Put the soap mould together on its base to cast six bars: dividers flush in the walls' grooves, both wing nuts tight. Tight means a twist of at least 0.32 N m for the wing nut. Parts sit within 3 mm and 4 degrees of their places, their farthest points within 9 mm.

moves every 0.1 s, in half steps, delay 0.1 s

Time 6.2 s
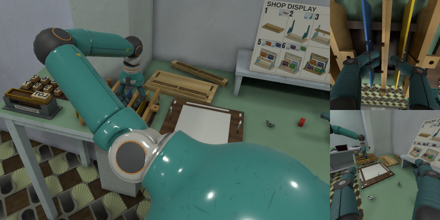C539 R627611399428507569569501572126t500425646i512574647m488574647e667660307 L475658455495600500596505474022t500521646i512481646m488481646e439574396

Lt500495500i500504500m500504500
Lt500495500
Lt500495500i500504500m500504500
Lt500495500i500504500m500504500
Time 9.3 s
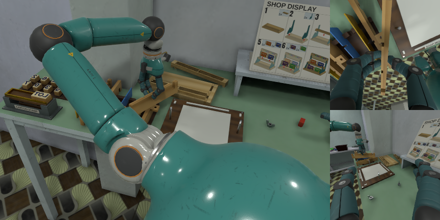C539 R627611399428507569569501572126t500425646i512574647m488574647e667660307 L497637439500600498568498427008t500512645i512487646m488487646e439571393

L551500464496538498500
L553498464496538496500
L553498464496538496500
L551500464496538498500
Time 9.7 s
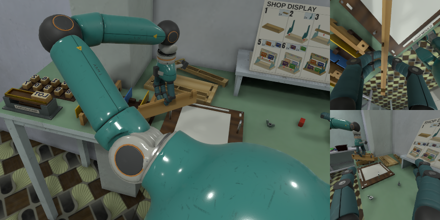C539 R627611399428507569569501572126t500425646i512574647m488574647e667660307 L508637432501600495545495411008t500512645i512487646m488487646e444566395

L553498464496538498500
L555498466496538498500
L555498464494538498500
L553500464494536498500
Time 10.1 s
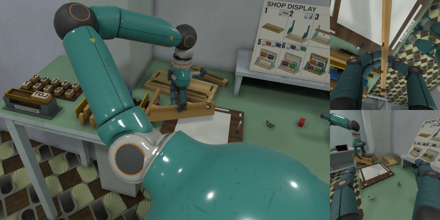C539 R627611399428507569569501572126t500425646i512574647m488574647e667660307 L520637424500600492518492402008t500512645i512487646m488487646e453560397

L553500466496536498500
L553502466496538500500
L551510466496536500500e545500524
L547522468496534498500e537518531
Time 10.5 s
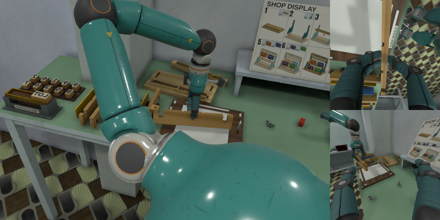C539 R627611399428507569569501572126t500425646i512574647m488574647e667660307 L531638416497599489490488401008t500512645i512487646m488487646e464555400

L533544477496524498500e529530535
L520558487498514498500e521538535
L510552494e513530524
L502538496500502500500
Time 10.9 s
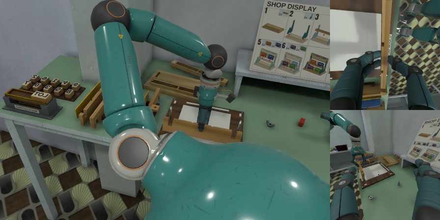C539 R627611399428507569569501572126t500425646i512574647m488574647e667660307 L538648412496599487474486404008t500512645i512487646m488487646e471561407

L500518498
hold
hold
L498504502
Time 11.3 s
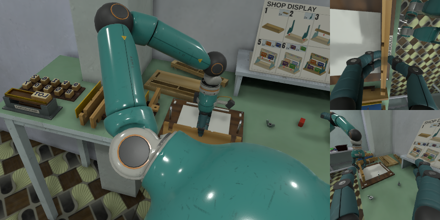C539 R627611399428507569569501572126t500425646i512574647m488574647e667660307 L538651411496599487474486404008t500512645i512487646m488487646e473562409

L498508504502500500500e498510506
L498512504504500500500e498514508
L500512504504500502500e500512508
L500512502
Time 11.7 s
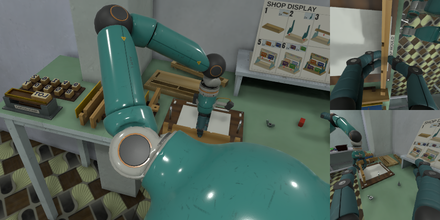C539 R627611399428507569569501572126t500425646i512574647m488574647e667660307 L538653412496599489474488404008t500512645i512487646m488487646e472564410

L502508500t500485493m500514494
L500508500
L500508500
L502504500
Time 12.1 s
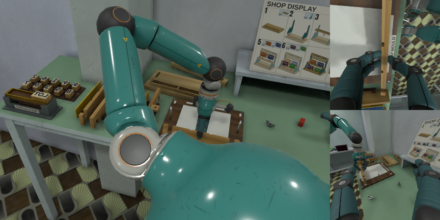C539 R627611399428507569569501572126t500425646i512574647m488574647e667660307 L538656412495599489474488404008t500512645i512487646m488487646e473565411

L504500500
L502500502500498498500
L500502504
L498502502504500498500
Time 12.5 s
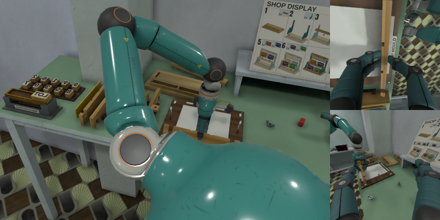C539 R627611399428507569569501572126t500425646i512574647m488574647e667660307 L538656412495599489474489404008t500512645i512487646m488487646e474566411

L500500500508500496500
L498500494512500494500
L496504492518500495500
L496504490518500497500e492496496
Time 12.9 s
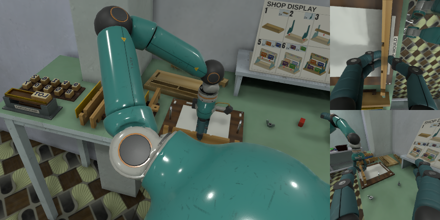C539 R627611399428507569569501572126t500425646i512574647m488574647e667660307 L538657412499600496474496403008t500512645i512487646m488487646e472565410

L498502490516500497500e492504500
L498502494512500496500e492504500
L498502496
hold
